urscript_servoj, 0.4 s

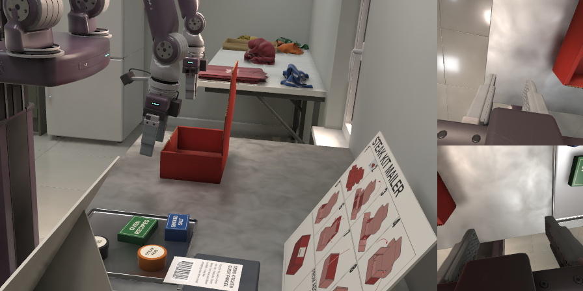R joints 12 30 30 103 -3 26 -9, 364 -260 144, -16 1 -99, -2 -100 -1, 94. L joints 8 16 46 100 1 18 -9, 377 232 151, 0 -1 -100, 0 -100 1, 40. Torso joints 802. Base. Camera 611 -1359 526, -8 94 -32, 99 11 6
servoj([0.2156, 0.5193, 0.5242, 1.7990, -0.0500, 0.4556, -0.1496]) # right
rq_move(0) # right
servoj([0.1398, 0.2813, 0.8040, 1.7388, 0.0212, 0.3160, -0.1606]) # left
rq_move(146) # left
set_torso([0.802])
set_base([0.000, 0.000, 0.0000])

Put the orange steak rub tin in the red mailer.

servoj([0.4824, 0.4971, 0.5051, 1.7928, -0.1290, 0.4554, -0.3448]) # right
servoj([0.1429, 0.2826, 0.8032, 1.7375, -0.0204, 0.3162, -0.1255]) # left
set_base([0.000, 0.000, 0.0002])
